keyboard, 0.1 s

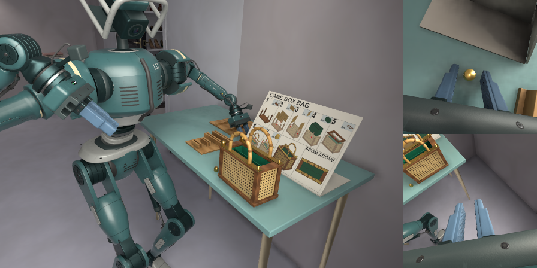R -186 203 497, 70 71 7, 12 -1 -99, 17. L 239 522 1169, 39 79 -47, -77 0 -64, 35. Base. Camera 1321, 1 40 92, 100 -2 0

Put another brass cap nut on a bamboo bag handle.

-
